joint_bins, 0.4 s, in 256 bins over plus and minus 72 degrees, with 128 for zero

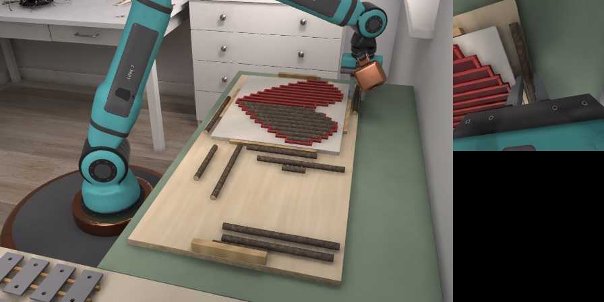R joints -3 19 94 0 67 114, 824 43 34, 0 0 -100, 94 -35 0, 22. Camera 372 -1155 603, 4 85 -52, 100 -6 -2

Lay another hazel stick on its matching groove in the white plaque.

128 128 128 128 128 128 51
